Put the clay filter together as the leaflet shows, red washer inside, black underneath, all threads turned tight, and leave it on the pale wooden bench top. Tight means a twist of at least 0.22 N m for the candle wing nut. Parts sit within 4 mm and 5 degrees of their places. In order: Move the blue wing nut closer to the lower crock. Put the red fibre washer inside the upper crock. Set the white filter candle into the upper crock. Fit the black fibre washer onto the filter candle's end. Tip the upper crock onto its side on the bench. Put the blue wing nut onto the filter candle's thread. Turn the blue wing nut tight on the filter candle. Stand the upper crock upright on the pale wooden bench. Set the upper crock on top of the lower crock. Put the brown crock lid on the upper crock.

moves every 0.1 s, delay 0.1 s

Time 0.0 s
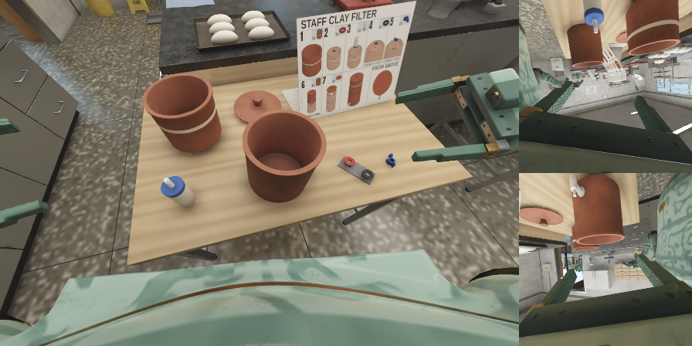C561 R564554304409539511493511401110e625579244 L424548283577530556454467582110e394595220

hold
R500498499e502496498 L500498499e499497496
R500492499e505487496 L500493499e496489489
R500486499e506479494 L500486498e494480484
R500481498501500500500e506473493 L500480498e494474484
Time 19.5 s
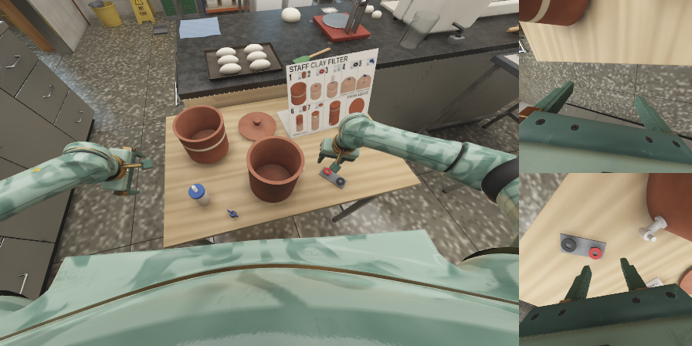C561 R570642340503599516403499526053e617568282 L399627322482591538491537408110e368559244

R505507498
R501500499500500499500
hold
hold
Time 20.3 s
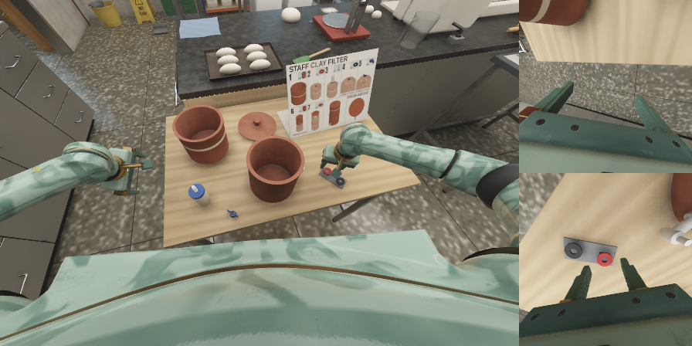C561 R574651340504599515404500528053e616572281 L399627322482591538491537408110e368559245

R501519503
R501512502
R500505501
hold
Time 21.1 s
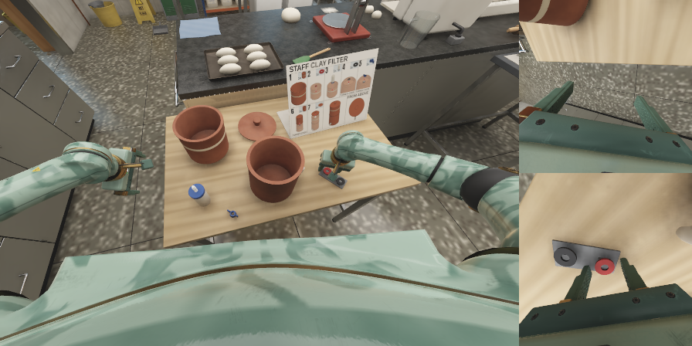C561 R575658341504599515404499528042e613575282 L399627322482591538491537408110e368559244

R500500499500500500490
R500500499500500500490
R500500500500500500490
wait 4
R500477500502500500500
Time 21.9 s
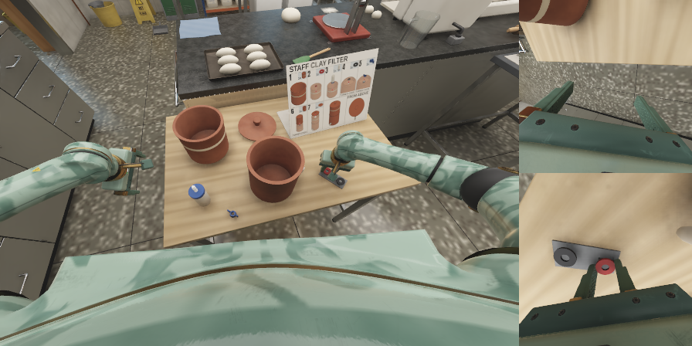C561 R575658341504599515404499528032e613575282 L399628322482591538491537408110e368559244

R500455502504501499500
R499448503506502499500
R496448504508503500500
R494448506508504500500
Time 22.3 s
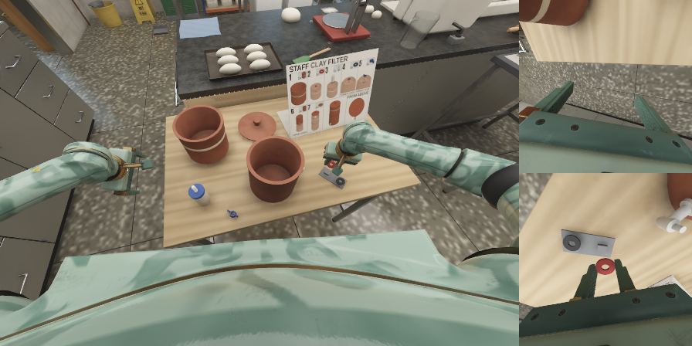C561 R574640342505597523405498530032e620566280 L399627322482591538491537408110e368559244

R492448508508504500500
R489449510509504500500
R487450513509504501500
R485453518508505501500
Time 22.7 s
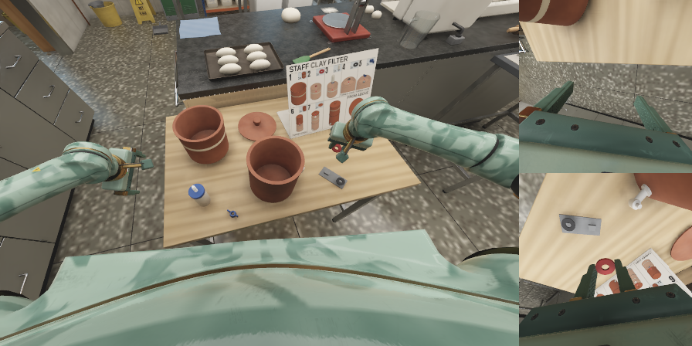C561 R571620345507594534406494535032e622561281 L399628322482591538491537408110e368559244

R484459521507506501500
R489475514504504501500
R496492504
R500499500
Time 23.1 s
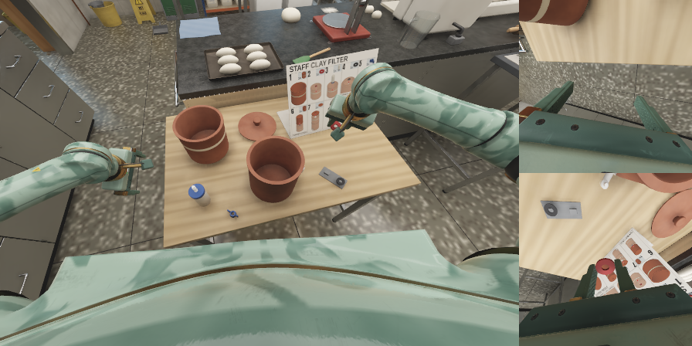C561 R565603353508590542409489540032e619557287 L399628322482591538491537408110e368559244

hold
hold
B500501506
B501503518
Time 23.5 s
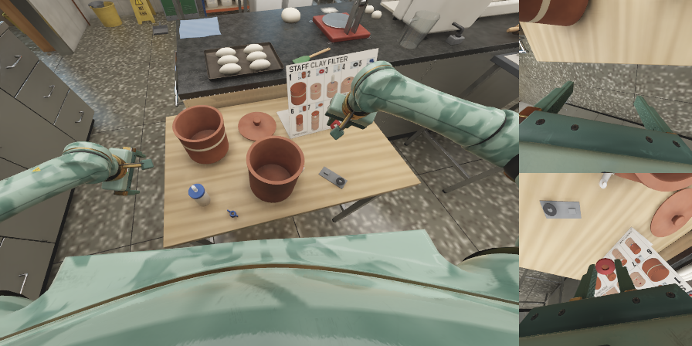C561 R565603353508590542409489540032e619557288 L399627322482591538491537408110e368559244

B501505530
B501507541
B501508550
B501510559
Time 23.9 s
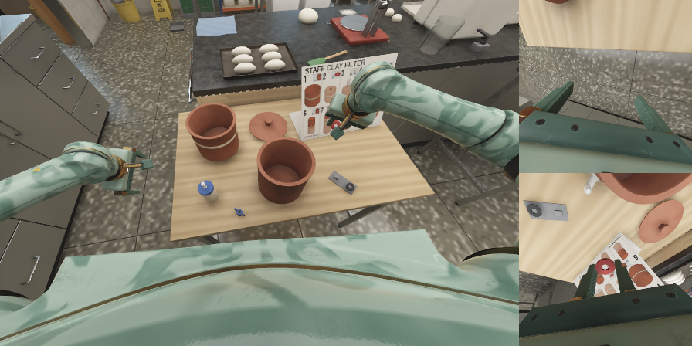C561 R565603353508590542409489540032e618557287 L399627322482591538491537408110e368559244

B501511567
B502512572
B502513574
B501513575
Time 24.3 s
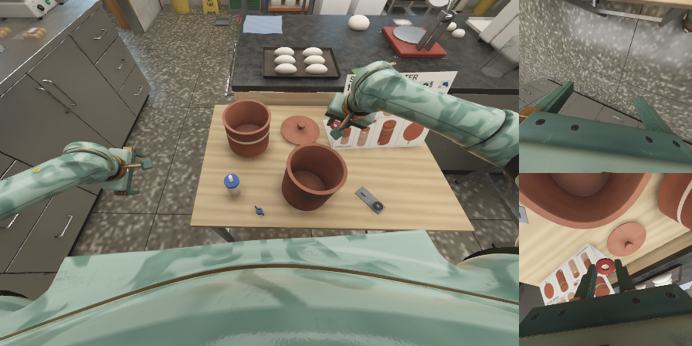C561 R565603353508590542409489540032e616558291 L399627322482591538491537408110e367559240

B501512574
B502512571
B502511565
B501509557
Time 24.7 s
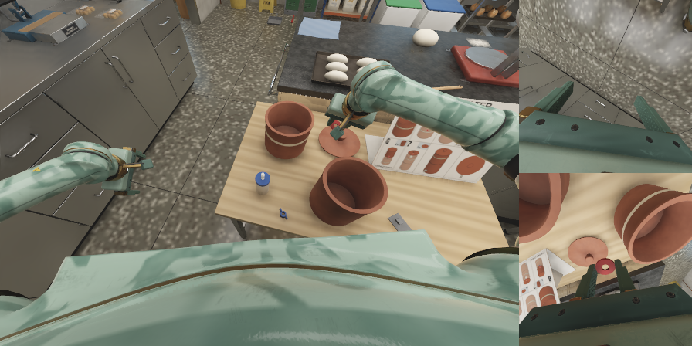C561 R565603353508590542409489540032e617557290 L399627322482591538491537408110e367559241

B501508548
B501507538
B500505526
B500502514
